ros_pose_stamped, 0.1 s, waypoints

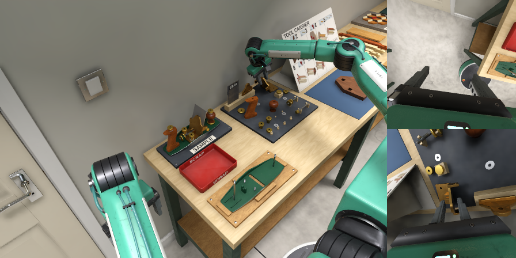R 748 -393 81, -7 -33 -94, 21 92 -34, 30. L 463 527 260, 0 0 -100, 0 -100 0, 110. Base. Camera 90 627 894, 56 -46 -69, -69 -72 -9
right_pose: {position: {x: 0.7478, y: -0.3933, z: 0.0809}, orientation: {x: -0.109, y: -0.979, z: 0.173, w: 0.019}}
right_gripper: {position: 0.0298}
left_pose: {position: {x: 0.4631, y: 0.5274, z: 0.2596}, orientation: {x: 1.000, y: 0.000, z: -0.001, w: 0.001}}
left_gripper: {position: 0.1100}
base: {forward: 0.0000, left: 0.0000, turn_left: 0.000}

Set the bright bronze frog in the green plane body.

right_pose: {position: {x: 0.7468, y: -0.3929, z: 0.0811}, orientation: {x: -0.109, y: -0.979, z: 0.169, w: 0.021}}
right_gripper: {position: 0.0000}
left_pose: {position: {x: 0.4633, y: 0.5281, z: 0.2592}, orientation: {x: 1.000, y: 0.000, z: -0.001, w: 0.000}}
base: {forward: -0.0003, left: 0.0005, turn_left: 0.000}
